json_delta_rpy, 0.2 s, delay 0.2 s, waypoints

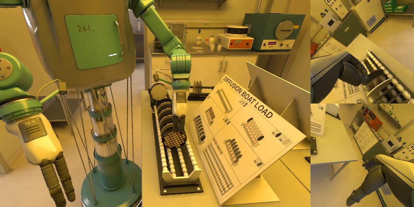R 487 -274 212, 0 0 -100, 100 0 0, 96, tips 15 -12 123, 21 106 124, 4 106 125. L 463 104 144, -11 8 -99, -80 58 13, 5, tips 15 -37 124, 21 -57 125, 5 -57 124. Base. Camera 787 -267 517, -66 56 -50, 64 77 1

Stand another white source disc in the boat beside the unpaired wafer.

{"right": {"position": {"x": 0.2, "y": -0.3, "z": -0.9}}, "left": {"position": {"x": -38.9, "y": 29.4, "z": 42.9}, "rotation": {"roll": -10.9, "pitch": 8.4, "yaw": -0.8}, "grip": 0.07, "thumb": {"thumb_x": -0.2, "thumb_y": 0.4, "thumb_z": 0.3}, "index": {"index_x": 0.0, "index_y": 0.7, "index_z": 0.0}, "middle": {"middle_x": 0.0, "middle_y": -0.8, "middle_z": 0.5}}, "base": {"forward": -0.4, "left": 0.2, "turn_left": 0.0}}
